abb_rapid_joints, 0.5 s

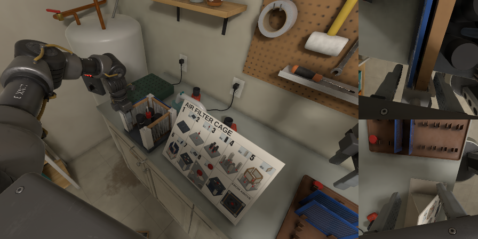R joints 123 34 -115 120 -72 20 83, 460 -241 1208, 0 0 -100, -100 0 0, 60. L joints 93 49 -125 67 -61 14 -88, 553 527 989, -1 0 -100, -33 -95 0, 52. Torso joints 892. Base. Head 25 46. Camera 124 34 1589, 63 29 -72, 42 -91 0
T_ROB_R: MoveAbsJ [123.2,34.5,-115.1,120.4,-71.6,20.4,83.2], vmax, fine, tool0;
T_ROB_R: g_MoveTo 59.5;
T_ROB_L: MoveAbsJ [93.3,49.0,-124.6,67.1,-61.1,14.1,-88.1], vmax, fine, tool0;
T_ROB_L: g_MoveTo 51.6;
Set_torso [892.0];
Set_base [0.0,0.0,0.0];
Set_head [24.6,45.9];

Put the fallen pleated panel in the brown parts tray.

T_ROB_R: MoveAbsJ [123.2,34.5,-115.1,120.5,-71.6,20.4,83.2], vmax, fine, tool0;
T_ROB_L: MoveAbsJ [98.6,50.9,-124.0,71.0,-65.6,13.5,-87.6], vmax, fine, tool0;
Set_head [24.6,46.0];
